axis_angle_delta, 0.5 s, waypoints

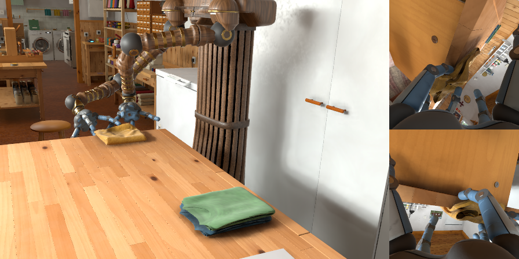R 679 65 846, -16 88 -45, -88 8 46, 195, tips 0 -151 152, 28 -1 179, 0 120 173, -79 0 179. L 514 68 869, 35 82 -45, -83 50 26, 195, tips 0 151 152, 15 -1 179, 0 -121 173, -100 0 179. Base. Camera 1270 1852 1440, -52 -81 -28, -85 53 3

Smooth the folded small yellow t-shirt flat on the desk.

right position: 0.0 0.0 1.3; rotation: -0.19 0.98 0.09 0.9; thumb: 0.0 0.0 0.0; index: -0.9 0.3 -0.4; ring: 0.1 0.0 0.0
left position: 0.0 -0.7 0.0; rotation: -0.76 -0.55 -0.33 0.2; index: 0.0 0.1 0.0; middle: 0.0 0.0 0.0; ring: 0.0 0.0 0.0
base: 0.0 0.0 0.0
